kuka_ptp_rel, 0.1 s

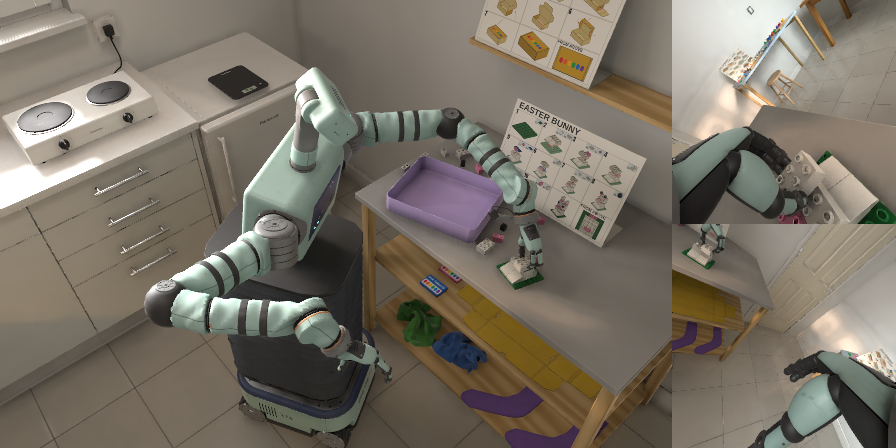R joints 105 134 -93 132 114 -58 26, 378 -420 212, 0 0 -100, 99 17 0, 81, tips 13 -10 103, 18 89 104, 3 90 105. L joints 92 52 -87 72 115 -43 -3, 662 142 69, 3 1 -100, -66 75 -1, 27, tips 12 -17 104, 17 -57 105, 3 -57 106. Torso joints 179. Base. Camera 611 -1044 1298, -29 66 -70, 93 36 -5

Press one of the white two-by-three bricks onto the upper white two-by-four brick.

R: PTP_REL {A1 -0.01, A2 -0.05, A3 0.00, A4 -0.02, A5 -0.02, A6 0.00, A7 0.03}
L: PTP_REL {A1 -0.12, A2 -0.17, A3 0.10, A4 -0.32, A5 0.10, A6 -0.05, A7 -0.24}
L: GRIP(12.2)
